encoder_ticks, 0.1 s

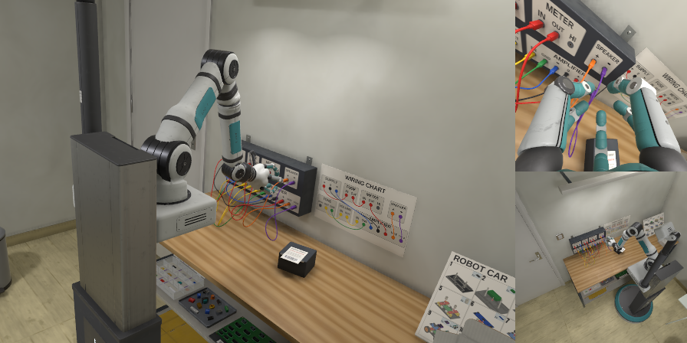R joints -20 43 122 23 -54 102, 680 143 1067, 93 0 -38, -11 -95 -29, 43, tips 0 -30 147, 28 -9 146, 17 24 147, -17 24 146, -28 -9 147. Torso joints 843. Base. Camera -544 -927 1688, 68 65 -34, 71 -70 9
1820,2535,3438,2309,1433,3207,43,0,-30,147,28,-9,146,17,24,147,-17,24,146,-28,-9,147,843,0,0,2048

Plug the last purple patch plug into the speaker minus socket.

1815,2510,3462,2318,1453,3203,46,0,-32,147,31,-10,146,19,26,147,-19,26,146,-31,-10,147,843,0,0,2048
